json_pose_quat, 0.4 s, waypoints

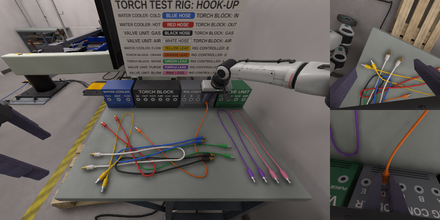R 710 -257 79, 44 -2 -90, 3 100 -1, 13. L 339 331 188, 11 -17 -98, 84 54 0, 128. Base. Head -2 41. Camera 153 -2 492, 76 -2 -65, -3 -100 0
{"right": {"position": [0.710, -0.257, 0.079], "rotation": [0.229, 0.016, 0.973, -0.007], "gripper": 0.013}, "left": {"position": [0.339, 0.331, 0.188], "rotation": [0.091, 0.478, 0.872, -0.048], "gripper": 0.128}, "base": [0.000, 0.000, 0.000], "head": [-0.027, 0.710]}

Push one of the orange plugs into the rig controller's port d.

{"right": {"position": [0.725, -0.259, 0.079], "rotation": [0.235, 0.016, 0.972, -0.006], "gripper": 0.000}, "left": {"position": [0.340, 0.331, 0.187], "rotation": [0.090, 0.478, 0.872, -0.049]}}
